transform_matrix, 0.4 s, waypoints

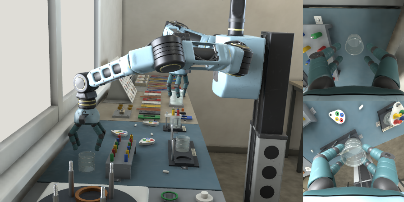R 273 -32 1026, 1 0 -100, -38 -93 0, 39, tips 19 -28 130, 19 28 131, -19 26 130, -19 -26 130. L 562 317 894, 0 0 -100, 100 8 0, 57, tips 19 37 131, 19 -36 131, -19 -36 131, -19 37 131. Base. Camera 227 1422 1313, 10 -97 -22, -99 -11 3
right matrix: 0.925 -0.379 0.015 0.273 -0.379 -0.925 -0.002 -0.032 0.014 -0.004 -1.000 1.026; gripper: 0.039; thumb: 0.019 -0.028 0.130; index: 0.019 0.028 0.131; middle: -0.019 0.026 0.130; ring: -0.019 -0.026 0.130
left matrix: -0.081 0.997 -0.002 0.562 0.997 0.081 0.002 0.317 0.002 -0.002 -1.000 0.894; gripper: 0.057; thumb: 0.019 0.037 0.131; index: 0.019 -0.036 0.131; middle: -0.019 -0.036 0.131; ring: -0.019 0.037 0.131
base: 0.000 0.000 0.000

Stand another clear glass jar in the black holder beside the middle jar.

right matrix: 0.936 -0.353 0.001 0.244 -0.353 -0.936 0.001 -0.017 0.001 -0.002 -1.000 0.912; gripper: 0.025; thumb: 0.019 -0.013 0.126; index: 0.019 0.004 0.123; middle: -0.019 0.005 0.124; ring: -0.019 -0.005 0.124
left matrix: -0.079 0.997 0.004 0.563 0.997 0.079 0.003 0.317 0.003 0.004 -1.000 0.894; index: 0.019 -0.037 0.131; middle: -0.019 -0.037 0.132; ring: -0.019 0.036 0.131
base: -0.001 0.000 0.000
